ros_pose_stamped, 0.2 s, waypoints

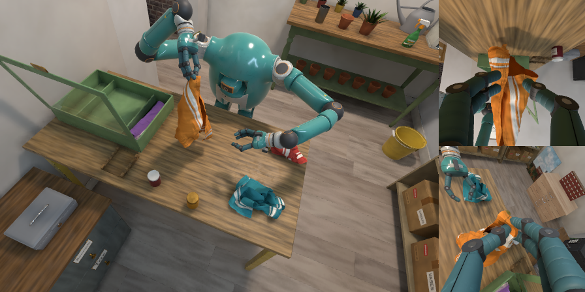R 505 -77 480, 63 45 -63, 78 -37 51, 0, tips 0 -7 146, 12 4 147, -12 5 147. L 508 143 213, 0 -87 -50, 100 0 0, 32, tips 0 25 146, 12 -24 147, -12 -24 147. Base. Camera 1133 219 1021, -57 -14 -81, -36 93 9
right_pose: {position: {x: 0.5046, y: -0.0766, z: 0.4803}, orientation: {x: 0.707, y: 0.563, z: 0.428, w: 0.020}}
right_gripper: {position: 0.0000}
right_thumb: {thumb_x: 0.0000, thumb_y: -0.0071, thumb_z: 0.1464}
right_index: {index_x: 0.0115, index_y: 0.0043, index_z: 0.1471}
right_middle: {middle_x: -0.0115, middle_y: 0.0048, middle_z: 0.1474}
left_pose: {position: {x: 0.5085, y: 0.1433, z: 0.2128}, orientation: {x: 0.612, y: 0.613, z: -0.354, w: 0.353}}
left_gripper: {position: 0.0317}
left_thumb: {thumb_x: 0.0000, thumb_y: 0.0249, thumb_z: 0.1456}
left_index: {index_x: 0.0115, index_y: -0.0238, index_z: 0.1468}
left_middle: {middle_x: -0.0115, middle_y: -0.0239, middle_z: 0.1467}
base: {forward: 0.0000, left: 0.0000, turn_left: 0.000}

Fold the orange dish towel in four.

right_pose: {position: {x: 0.5046, y: -0.0766, z: 0.4804}, orientation: {x: 0.707, y: 0.563, z: 0.427, w: 0.020}}
right_gripper: {position: 0.0006}
right_thumb: {thumb_x: 0.0000, thumb_y: 0.0175, thumb_z: 0.1322}
right_index: {index_x: 0.0115, index_y: -0.0149, index_z: 0.1373}
right_middle: {middle_x: -0.0115, middle_y: -0.0143, middle_z: 0.1373}
left_gripper: {position: 0.0316}
left_thumb: {thumb_x: 0.0000, thumb_y: 0.0250, thumb_z: 0.1459}
left_index: {index_x: 0.0115, index_y: -0.0244, index_z: 0.1471}
left_middle: {middle_x: -0.0115, middle_y: -0.0235, middle_z: 0.1470}
base: {forward: 0.0000, left: 0.0001, turn_left: 0.000}
